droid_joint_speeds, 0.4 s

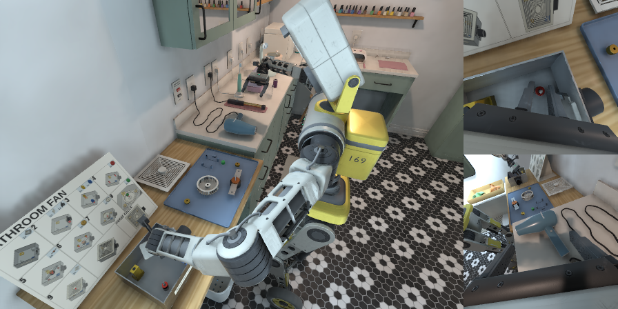R joints 72 72 -70 50 -42 100 -98, 442 -464 240, 14 81 -57, 98 -17 0, 110. L joints 85 73 -118 82 -63 32 -44, 482 428 36, 42 -28 -86, -56 -83 -1, 25. Torso joints 457. Base. Camera 101 685 773, 29 -71 -64, -93 -38 0

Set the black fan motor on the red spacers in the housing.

[0.00, 0.00, 0.00, -0.01, 0.00, 0.00, -0.01, 0.00, 0.05, 0.03, 0.00, 0.04, -0.05, 0.04, 0.05, 0.77, 0.001, 0.000, 0.000, 0.000]
